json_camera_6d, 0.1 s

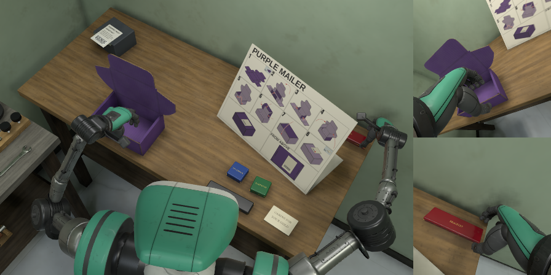R 542 -2 1502, -20 41 89, 57 -69 45, 61, tips 15 9 124, 24 85 125, 6 85 125, -10 40 66, -22 39 59. L -242 -17 1382, 8 43 90, -46 82 -35, 50, tips 15 -14 124, 21 -80 125, 4 -80 125, -13 -80 122, -27 -82 109. Base. Camera 2103, 0 -54 -84
{"right": {"position": [0.542, -0.002, 1.502], "rotation": [-0.796, -0.598, 0.092, 0.570, -0.690, 0.445], "gripper": 0.061, "thumb": [0.015, 0.009, 0.124], "index": [0.024, 0.085, 0.125], "middle": [0.006, 0.085, 0.125], "ring": [-0.010, 0.040, 0.066], "little": [-0.022, 0.039, 0.059]}, "left": {"position": [-0.242, -0.017, 1.382], "rotation": [0.887, 0.382, -0.258, -0.455, 0.817, -0.355], "gripper": 0.050, "thumb": [0.015, -0.014, 0.124], "index": [0.021, -0.080, 0.125], "middle": [0.004, -0.080, 0.125], "ring": [-0.013, -0.080, 0.122], "little": [-0.027, -0.082, 0.109]}, "base": [0.000, 0.000, 0.000]}

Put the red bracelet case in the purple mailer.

{"right": {"position": [0.514, -0.018, 1.517], "rotation": [-0.796, -0.598, 0.093, 0.571, -0.691, 0.443], "gripper": 0.060, "thumb": [0.015, 0.009, 0.124], "index": [0.023, 0.085, 0.125], "middle": [0.006, 0.085, 0.125], "ring": [-0.010, 0.040, 0.066], "little": [-0.021, 0.039, 0.060]}, "left": {"position": [-0.242, -0.017, 1.382], "rotation": [0.887, 0.382, -0.259, -0.455, 0.817, -0.354], "gripper": 0.051, "thumb": [0.015, -0.015, 0.124], "index": [0.021, -0.080, 0.125], "middle": [0.004, -0.080, 0.125], "ring": [-0.013, -0.081, 0.122], "little": [-0.027, -0.082, 0.109]}, "base": [0.000, 0.000, 0.000]}
